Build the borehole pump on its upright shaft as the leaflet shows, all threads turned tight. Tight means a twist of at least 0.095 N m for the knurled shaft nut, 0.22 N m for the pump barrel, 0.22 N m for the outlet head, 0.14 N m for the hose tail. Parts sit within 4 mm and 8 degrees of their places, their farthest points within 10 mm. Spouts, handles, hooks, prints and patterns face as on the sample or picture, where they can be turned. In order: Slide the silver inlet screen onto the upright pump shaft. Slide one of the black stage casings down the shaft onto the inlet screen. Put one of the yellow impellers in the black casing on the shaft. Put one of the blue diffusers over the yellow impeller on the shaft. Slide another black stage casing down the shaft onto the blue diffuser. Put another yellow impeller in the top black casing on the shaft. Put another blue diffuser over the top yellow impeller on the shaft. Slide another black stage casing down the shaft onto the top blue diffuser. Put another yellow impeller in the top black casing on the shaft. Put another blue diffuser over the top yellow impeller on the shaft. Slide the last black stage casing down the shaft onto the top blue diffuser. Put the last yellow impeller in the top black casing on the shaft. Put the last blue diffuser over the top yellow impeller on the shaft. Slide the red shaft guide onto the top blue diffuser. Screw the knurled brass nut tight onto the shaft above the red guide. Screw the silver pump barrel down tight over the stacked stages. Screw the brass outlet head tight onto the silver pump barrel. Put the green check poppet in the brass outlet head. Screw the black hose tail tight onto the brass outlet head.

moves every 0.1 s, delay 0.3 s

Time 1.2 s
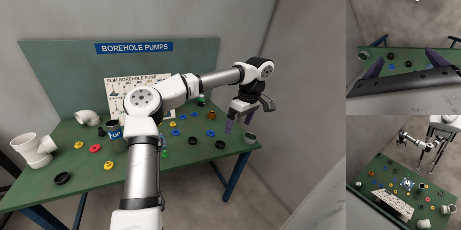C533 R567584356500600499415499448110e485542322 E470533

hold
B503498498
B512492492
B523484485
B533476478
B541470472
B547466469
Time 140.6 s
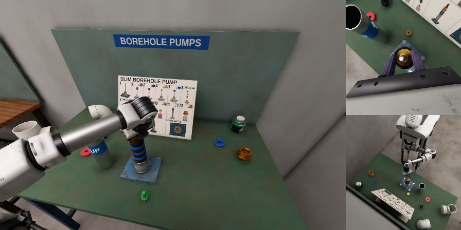C537 R460605352465586536572500569040e420556263 E505536

R518487484
R527486482500500500540
R536496492500499500540
R541509506499499500540
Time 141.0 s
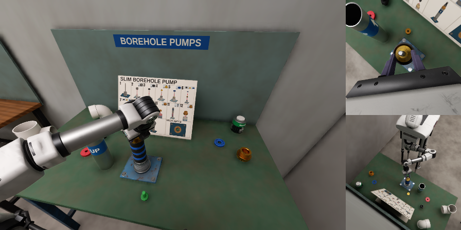C537 R466601347465586536572500570040e421554263 E505536

R544517517499499500540
R545521521500499500538
R546522522500498500500
R546522522
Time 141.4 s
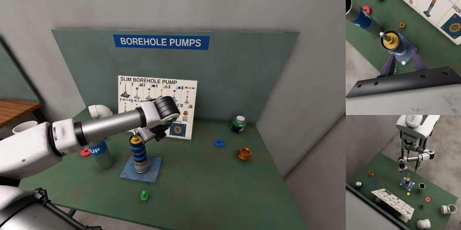C537 R483605350464587535571501571066e427550278 E505536

R545522522500499499500
R545522522501499499500
R545522521
R545522521500499500500
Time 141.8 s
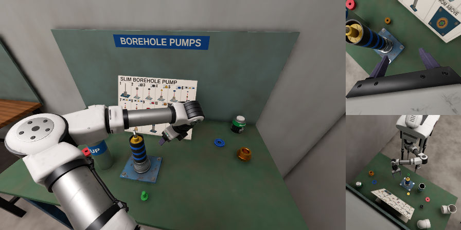C537 R501614359464587534569501572082e441551301 E505536

R545522522500498500500
R545522522
R545522522501499499500
R545522522
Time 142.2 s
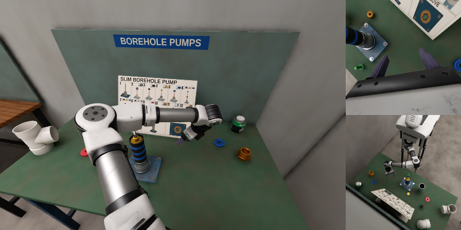C537 R522625370462586533567501574082e459557319 E505536

R546522522500499499500
R546522522
R545522522500499500500
R545522522501498500500
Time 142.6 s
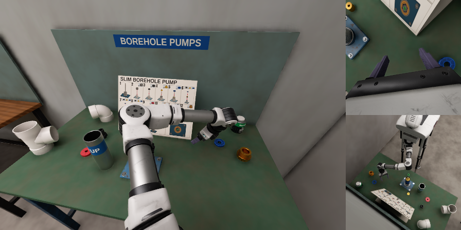C537 R542635380462587532566501575082e478565330 E505536

R545522522
R544522521500499499500
R540523520500499499500
R534523517
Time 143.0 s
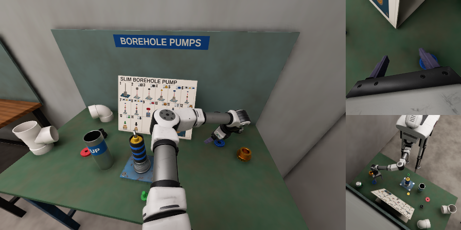C537 R561645390461586532564501577082e501573335 E505536

R520520511
R507515505
R500508502
R500503501
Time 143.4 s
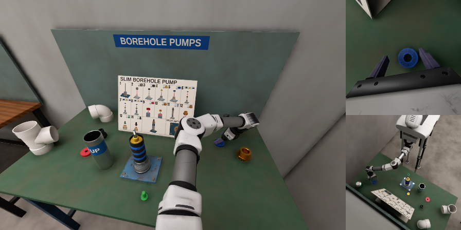C537 R573654396461586531563501578082e519582335 E505536

hold
hold
hold
hold
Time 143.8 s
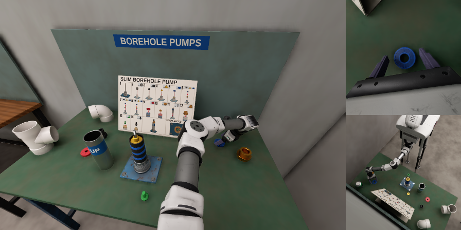C537 R573655396461587532563500577082e520583334 E505536

R500500500500499500500
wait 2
R500504499
R500509499
R501511500
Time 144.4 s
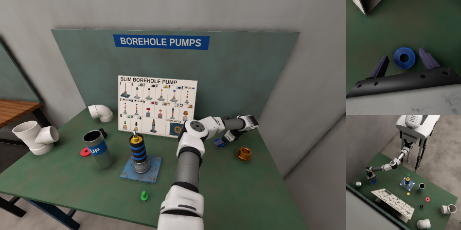C537 R573655396461587531563500578082e520583334 E505536

R500510500
R500506500
hold
hold
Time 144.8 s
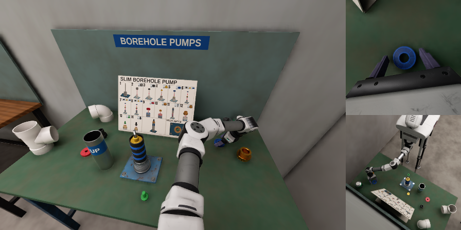C537 R573659396461587531563500578082e520585334 E505536

R499500500500500500471
hold
hold
hold
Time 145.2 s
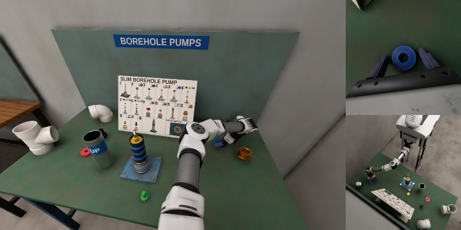C537 R573660396461587531563500578082e520585334 E505536

hold
hold
R500499500
R500493500
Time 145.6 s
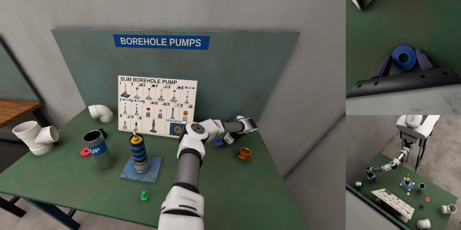C537 R573660396461587531563500578063e520585334 E505536

R498485499
R489475496
R478469492
R467468488
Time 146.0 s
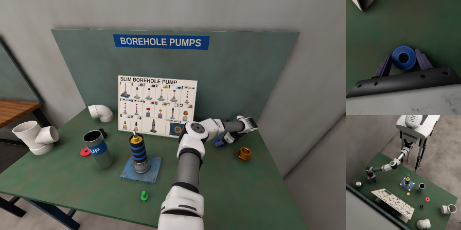C537 R573657396461587531563500578063e519584334 E505536

R459470485
R456472484
R456472483
R456472483
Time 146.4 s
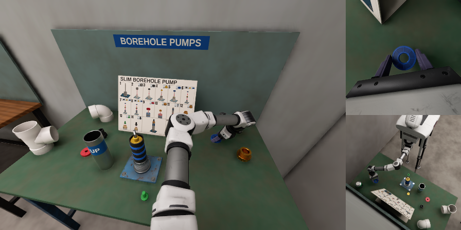C537 R558642390461587532563499578063e502574335 E505536

R456471484
R455472484
R456472484e457483482
R456472484
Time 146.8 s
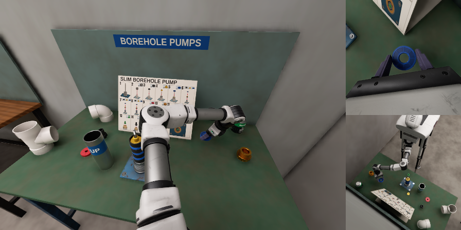C537 R541631383461587532563500578063e482564331 E505536

R456472484
R456472484
R456471484
R456471484
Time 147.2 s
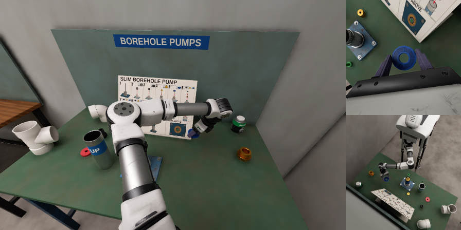C537 R522619376461587532563500578063e463556321 E505536

R456472484
R456472484
R456472484500500501500
R456472484
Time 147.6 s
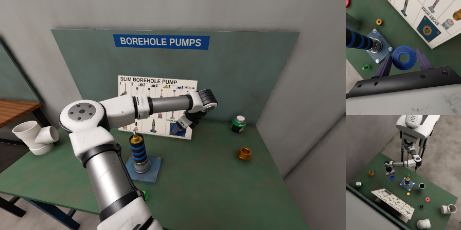C537 R501605367462587532563500578063e447549306 E505536

R456473484
R455476483e474500459
R453481483
R454489484
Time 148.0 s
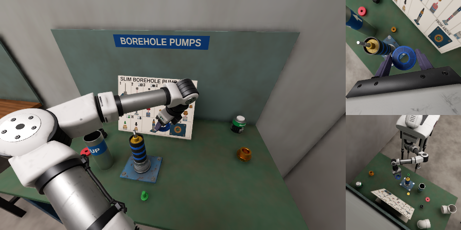C537 R484594361461587532563500578063e435544288 E505536

R457496485
R469501489
R481503493
R491502497
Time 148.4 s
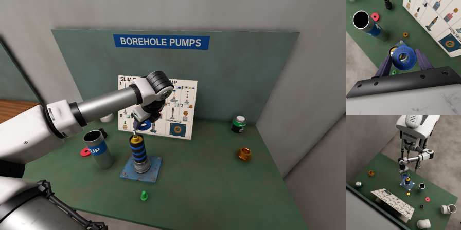C537 R465589353461587532563500578063e425547270 E505536

hold
hold
hold
R500505501
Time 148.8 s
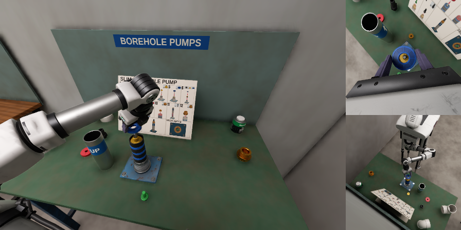C537 R460589351461586532563500578063e423549266 E505536

R500509501
R500512501
R500513500
R500514500
R500513500
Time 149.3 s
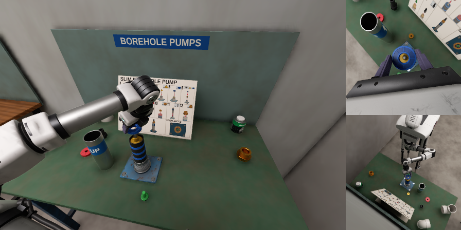C537 R460592352461586532563500578063e423550266 E505536

R500513500
R500514500
R500513500
R500512500
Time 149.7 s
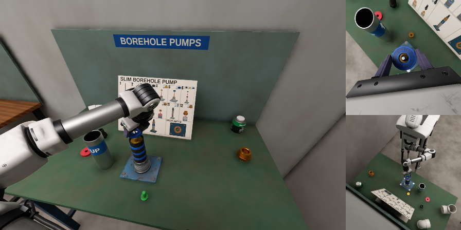C537 R460598352461586532563500578063e422552266 E505536

R500510500
R500508500
R500505500
hold
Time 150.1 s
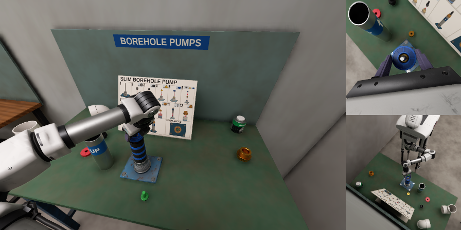C537 R460604352461586532563500578063e422555267 E505536

hold
R500502500499500500517
hold
hold
hold
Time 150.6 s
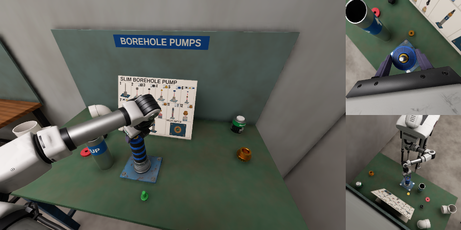C537 R460605352461586532563500578063e421555267 E505536

R500501500
hold
R500496499500501500500
R500490500
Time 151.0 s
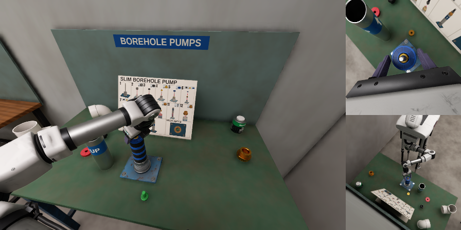C537 R460605352461587531563500578080e421555267 E505536

R500480500500503500500
R501468500500505500500
R495466502500506500503
R485473505500507500500
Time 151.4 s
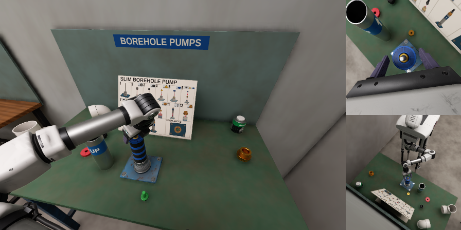C537 R460601352462587532565500576080e422553266 E505536

R472488509500507500500
R460503512500508500500
R452513513500508500500
R449515513500508500500
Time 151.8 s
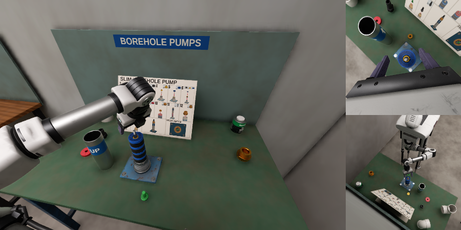C537 R455590353465587535571500570082e421552261 E505536

R449515513500508501500
R450515514500508501500
R450515514501508500500
R450515514501508500500
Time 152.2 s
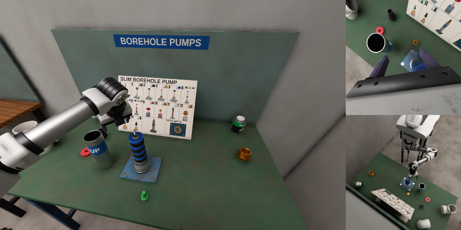C537 R435595358470587539579500561083e417561253 E505536

R449515513500508500500
R450515513500508501500
R451517514500508501500
R452520513500508500500
